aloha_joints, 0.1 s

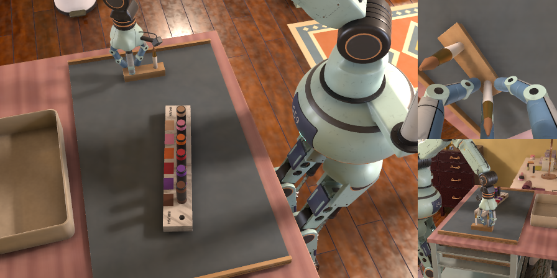R joints 28 47 82 3 48 -55, 514 -279 56, 0 1 -100, 90 43 0, 23, tips 0 -19 147, 17 10 147, -17 10 147. Torso joints 317. Base. Camera 596 783 1073, -18 -58 -79, -96 27 2
[0.493, 0.817, 1.428, 0.054, 0.836, -0.969, 0.16, 0.000, -0.019, 0.147, 0.017, 0.010, 0.147, -0.017, 0.010, 0.147, 0.317, 0.000, 0.000, 0.000]

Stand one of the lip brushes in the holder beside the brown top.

[0.493, 0.817, 1.429, 0.054, 0.835, -0.969, 0.12, 0.000, -0.014, 0.147, 0.012, 0.007, 0.147, -0.013, 0.008, 0.147, 0.317, 0.000, 0.000, 0.000]
